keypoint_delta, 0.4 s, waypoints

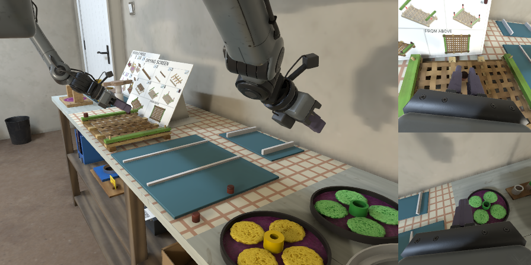R 263 208 638, 74 57 36, 43 0 -90, 0. L -307 327 1242, 77 57 28, 34 -1 -94, 18. Base. Camera 418, 0 33 94, 100 0 0

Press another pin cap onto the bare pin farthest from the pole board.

R500500500 L455500615484501544490500508 B500500500
